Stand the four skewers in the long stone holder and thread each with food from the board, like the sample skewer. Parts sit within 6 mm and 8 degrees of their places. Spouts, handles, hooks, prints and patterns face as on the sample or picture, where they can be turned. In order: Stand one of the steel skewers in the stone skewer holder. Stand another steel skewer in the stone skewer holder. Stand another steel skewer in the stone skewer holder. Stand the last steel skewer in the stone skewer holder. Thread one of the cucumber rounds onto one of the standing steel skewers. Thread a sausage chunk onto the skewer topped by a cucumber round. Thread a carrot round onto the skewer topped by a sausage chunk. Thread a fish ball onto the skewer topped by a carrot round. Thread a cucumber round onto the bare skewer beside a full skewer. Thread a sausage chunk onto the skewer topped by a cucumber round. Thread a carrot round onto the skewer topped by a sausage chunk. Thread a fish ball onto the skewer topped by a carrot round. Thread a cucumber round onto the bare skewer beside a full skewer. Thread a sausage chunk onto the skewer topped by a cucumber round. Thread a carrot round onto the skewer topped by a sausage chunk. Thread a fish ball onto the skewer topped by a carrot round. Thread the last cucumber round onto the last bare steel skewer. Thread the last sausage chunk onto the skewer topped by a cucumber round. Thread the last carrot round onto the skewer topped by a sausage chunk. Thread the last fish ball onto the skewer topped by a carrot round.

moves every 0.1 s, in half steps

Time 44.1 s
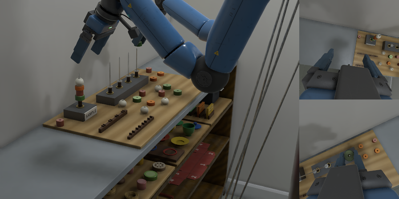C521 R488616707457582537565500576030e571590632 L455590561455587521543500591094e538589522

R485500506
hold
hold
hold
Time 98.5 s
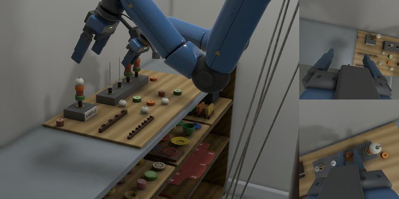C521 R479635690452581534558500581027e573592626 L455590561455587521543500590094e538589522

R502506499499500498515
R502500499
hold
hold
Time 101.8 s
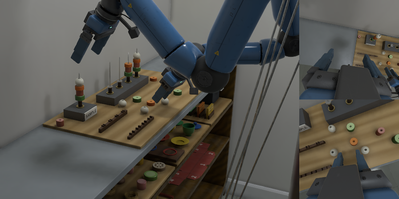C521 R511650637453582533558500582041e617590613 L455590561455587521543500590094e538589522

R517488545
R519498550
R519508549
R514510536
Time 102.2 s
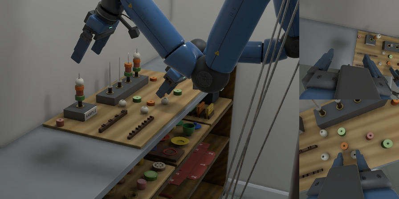C521 R514650647453582533557500582041e618589606 L455590561455587521543500590094e538589522

R508508521
R504504509
R501502502
hold
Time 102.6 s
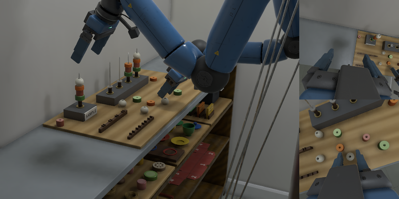C521 R515651650453582533557500582041e618589605 L455590561455587521543500590094e538589522

hold
R500506500
R500514500499500498500
R500524500
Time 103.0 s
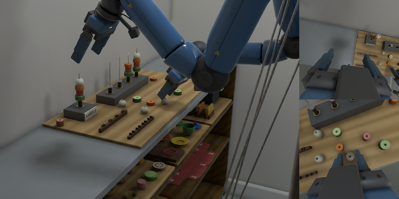C521 R516653650453582533557500582041e617589605 L455590561455587521543500590094e538589522

R500528500500500500484
R500524500
R500518500
hold
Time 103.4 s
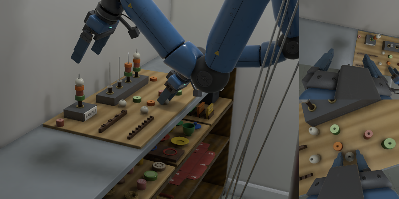C521 R515658650453582533557500582041e616590605 L455590561455587521543500590094e538589522

R502502499
hold
hold
hold
hold
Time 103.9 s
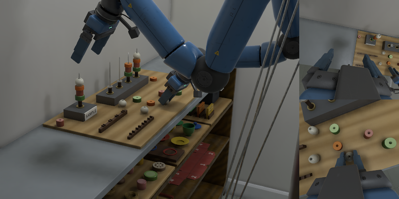C521 R516658650453582533557500582027e616590605 L455590561455587521543500590094e538589522

R500488500
R499470503
R490448514
R481432529
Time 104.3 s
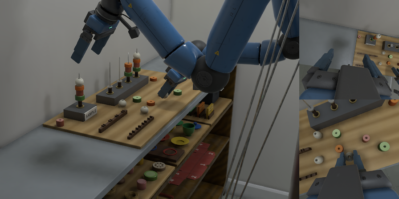C521 R514650652453582533557500582027e616590605 L455590561455587521543500590094e538589522

R470424544
R461426555
R451430562
R447436563
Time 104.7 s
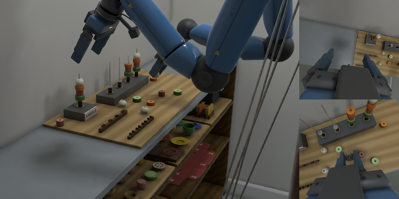C521 R505634664453582533557500582027e604592607 L455590561455587521543500590094e538589522

R443444564
R439448566
R436452567
R435456565
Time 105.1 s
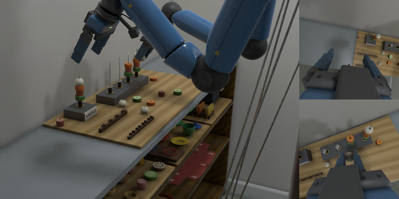C521 R491623679453582533557500582027e586594617 L455590561455587521543500590094e538589522

R437462560
R444468556
R459478539
R474486523
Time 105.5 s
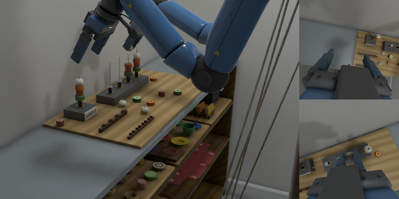C521 R480617690453582533557500582027e571591627 L455590561455587521543500590094e538589522

R489492511
hold
hold
hold
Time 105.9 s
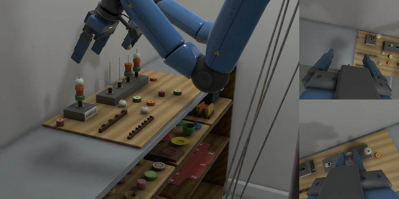C521 R479616690453582533557500582027e570591628 L455590561455587521543500590094e538589522

R502506499
R502514499
R502518499
R499520498
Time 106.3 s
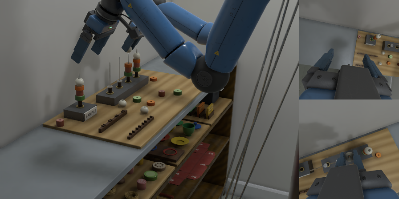C521 R479619690453582533557500582027e570591628 L455590561455587521543500590094e538589522

R499526498
R502532499
R502540499
R500542500
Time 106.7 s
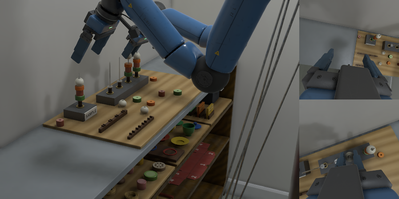C521 R479627690453582533557500582027e572591627 L455590561455587521543500590094e538589522

R500534500
R501524502
hold
R500504500
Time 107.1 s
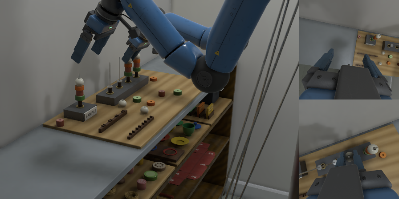C521 R479631690453582533557500582027e572592626 L455590561455587521543500590094e538589522

hold
hold
R500502500500500500515
hold
hold
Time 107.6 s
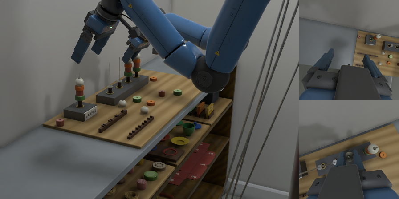C521 R479631690453582533558500582027e572592626 L455590561455587521543500590094e538589522

R500500500499500498500
hold
hold
R500498500
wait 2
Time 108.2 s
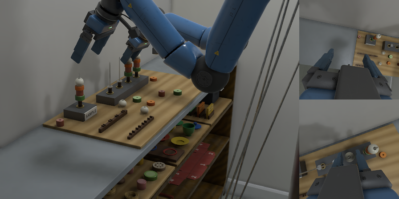C521 R479631690454582533558500582042e572592626 L455590561455587521543500590094e538589522

R512498493
R525498486500498500504
R542506480500490500500
R556514479500480500500
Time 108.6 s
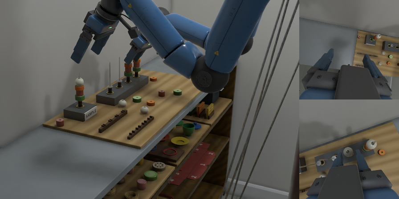C521 R483631688453582532556500583042e577593623 L455590561455587521543500590094e538589522

R565522480500470500500
R566526483501464502500
R565530486500464500500
R563532487500464500500
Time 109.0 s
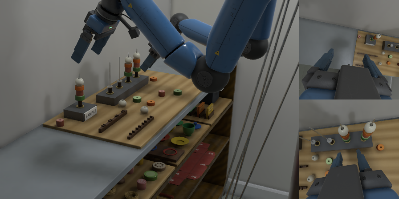C521 R499637684446582518532500595046e587594617 L455590561455587521543500590094e538589522

R563532487500462500500
R565532486500462500500
R567532485500464500500
R567532485502464499500
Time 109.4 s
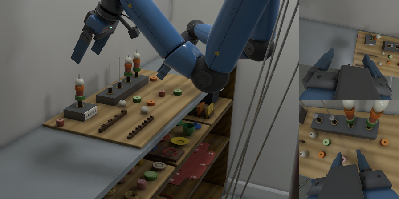C521 R514644681442582502504500600046e591594612 L455590561455587521543500590094e538589522

R567532485501462497500
R563530487499464498500
R548522490500474500500
R532514494500482500500
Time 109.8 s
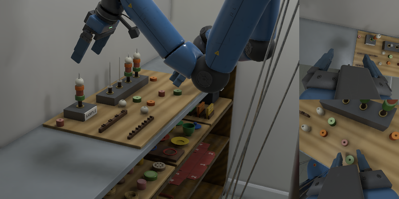C521 R527650678443582488479500598046e591594611 L455590561455587521543500590094e538589522

R516508496499490498500
hold
hold
hold
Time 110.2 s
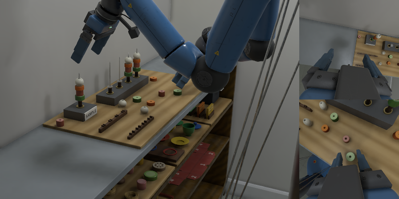C521 R529651677445582485474500597046e590594612 L455590561455587521543500590094e538589522

R501506502
R503514501
R502524499
R500530500500500500482
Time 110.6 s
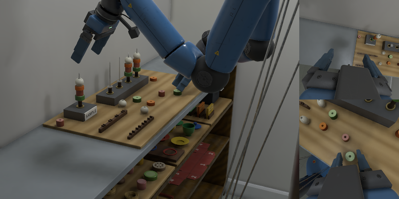C521 R529655677445582485475500597046e590594612 L455590561455587521543500590094e538589522

R500526500
R500518500
hold
hold
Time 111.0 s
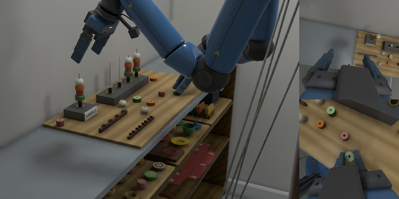C521 R529658677444582485474500597031e590594613 L455590561455587521543500590094e538589522

R500504500
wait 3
R500492500
R497480499
R481458496500506500500
